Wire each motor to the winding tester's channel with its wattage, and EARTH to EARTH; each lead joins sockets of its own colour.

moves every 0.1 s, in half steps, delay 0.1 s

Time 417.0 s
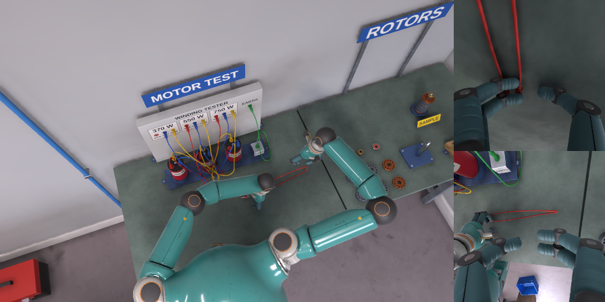C564 R558840397478598503593520530022t500480630i512519631m488519630e606784329 L507887372477597503530510405023t500520629i512477632m488484628e452811345

L506506482m500493506
L502500490i500506498
L498488498i500504498m500494504
L490478502
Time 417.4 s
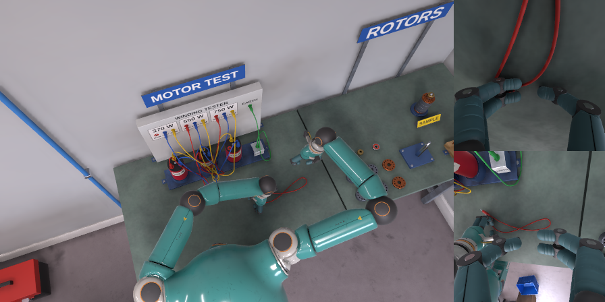C564 R558840397478598503593520530022t500480630i512519631m488519630e606784329 L508887369477597502530509405023t500520629i512482630m488479633e452811345

L484474500i500500499m500501498
L482476498i500499501m500504497
L482482498i500498501m500504497
L484488498i500498501
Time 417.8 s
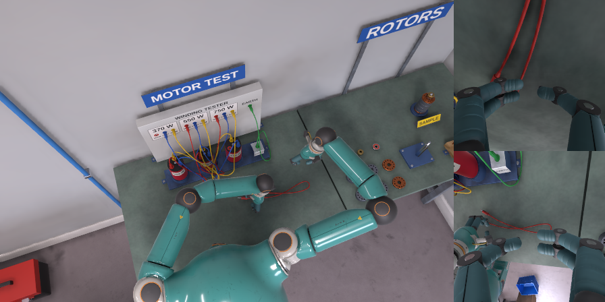C564 R558840397478598503593520530022t500480630i512519631m488519630e606784329 L505882369478597502530509405022t500520629i512483629m488479633e448807347

L490492498m500501499
hold
L498498500
hold
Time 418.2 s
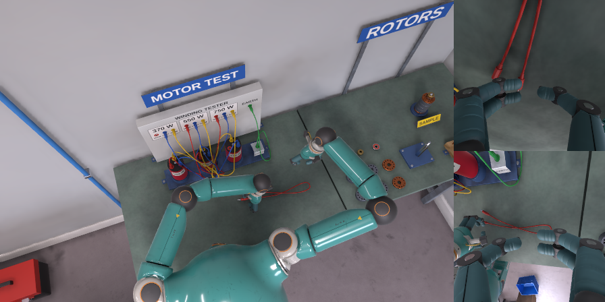C564 R558840397478598503593520530022t500480630i512519631m488519630e606784329 L502880368478597502530509405022t500520630i512481630m488481631e445806348

L500500500
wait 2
L500488500
L500474504500504500500
L496460516500516498500
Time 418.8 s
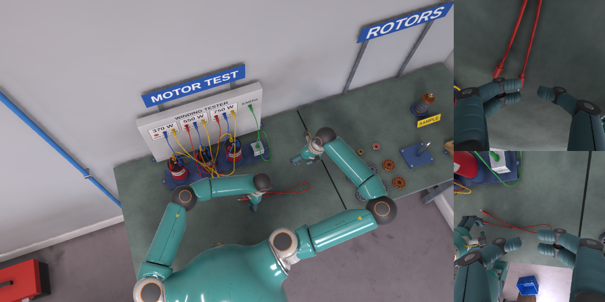C564 R558840397478598503593520530022t500480630i512519631m488519630e606784329 L502878368478597502529509405022t500520630i512481630m488481631e445805348

L492456532500532498500
L485468550500548500500
L483490560502558500500
L483516556502554500500
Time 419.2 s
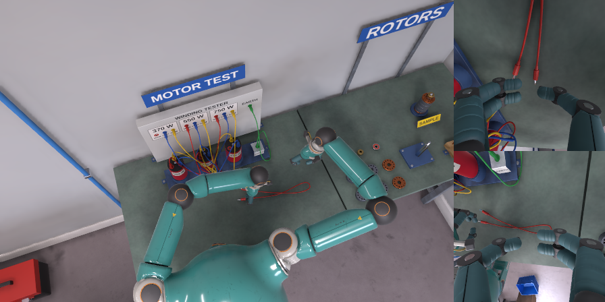C564 R558840397478598503593520530022t500480630i512519631m488519630e606784329 L500871378480598509496509400022t500520630i512481630m488481631e442801348

L488534544500542500500
L494534524500524500500
L498526508
L500516502
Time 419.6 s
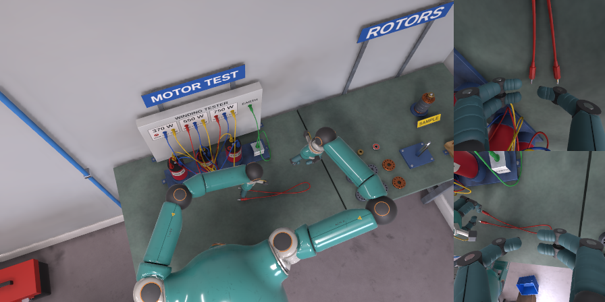C564 R558840397478598503593520530022t500480630i512519631m488519630e606784329 L498877385482598513477509403022t500520630i512481630m488481631e441805349

hold
L500502500
hold
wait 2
L504504498
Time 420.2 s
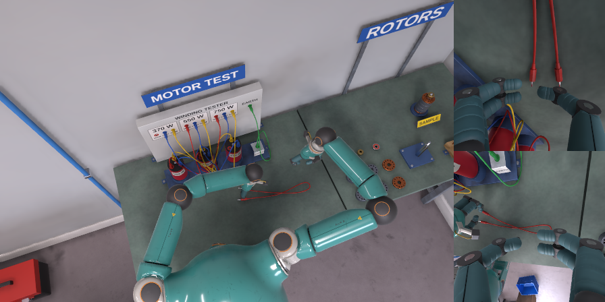C564 R558840397478598503593520530022t500480630i512519631m488519630e606784329 L498878385482598513477509403022t500520630i512481630m488481631e441805349

L508514498500500502500
L510520496
L514520494
L512522496
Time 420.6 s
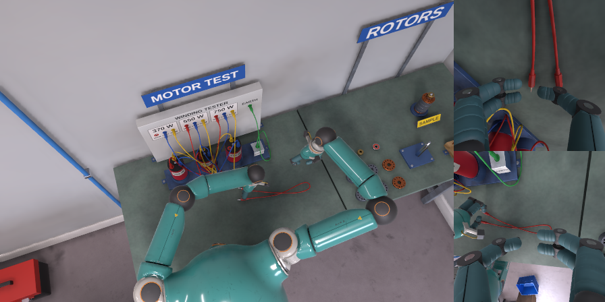C564 R558840397478598503593520530022t500480630i512519631m488519630e606784329 L500881384481597513477508403022t500520630i512481630m488481631e443807348

L506528500
L498528502
L494524502
L494520500
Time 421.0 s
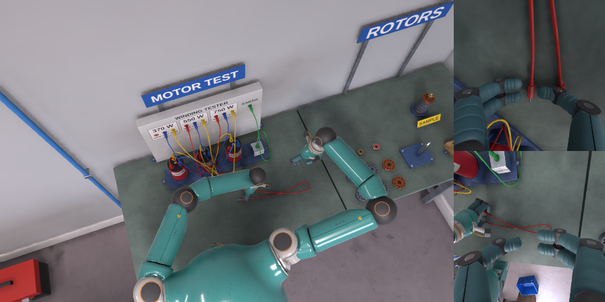C564 R558840397478598503593520530022t500480630i512519631m488519630e606784329 L501886384481597513477509403021t500519629i512481630m488481631e445810348

L498516498
L504504502t500502501
L504504506
L504506508i500499501
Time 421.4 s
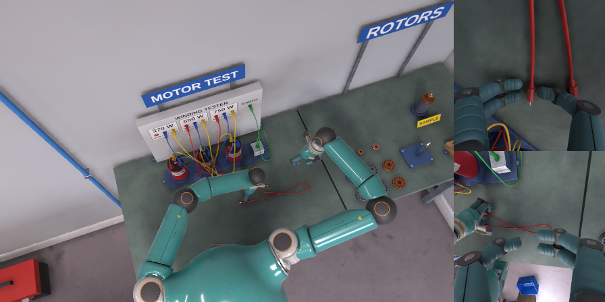C564 R558840397478598503593520530022t500480630i512519631m488519630e606784329 L501888384481597513477508403021t500520629i512482630m488481631e445812348

L502506510t500501502
L502504508i500498502
L502504506
hold
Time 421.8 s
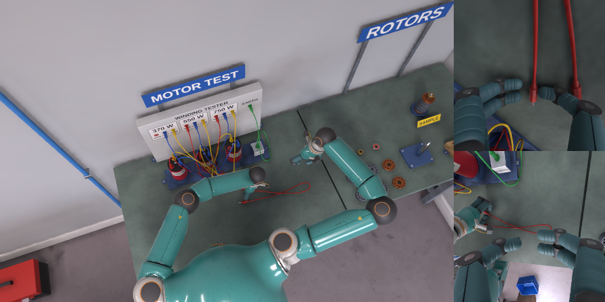C564 R558840396478598503593520530022t500480630i512519631m488519630e606784329 L501888386481597513477508403023t500521629i512482630m488481631e446812347

hold
L502504502t500495501i500504501m500505500
Lt500495500i500505500
Lt500495500i500505500m500505500
Lt500497500i500505500m500505500
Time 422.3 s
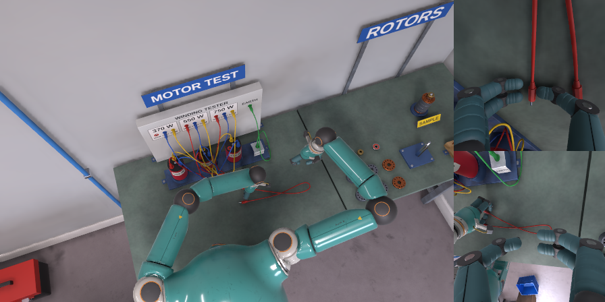C564 R558840397478598503593520530022t500480630i512519631m488519630e606784329 L501888386481597513477508403017t500518629i512484630m488484631e446812347

Lt500497500i500505500m500505499
Li500504501m500505500
Lt500497501i500504501m500505500
Lt500502500i500504501m500499500
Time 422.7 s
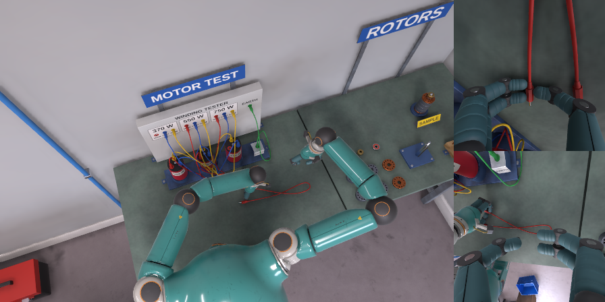C564 R558840397478598503593520530022t500480630i512519631m488519630e606784329 L501888386481597513477509403008t500514629i512489630m488489631e447812347

Lt500500499i500500501m500501499
Lt500497498i500501499m500504498
Lt500492496i500503498m500507497
Lt500491495i500505497m500507496
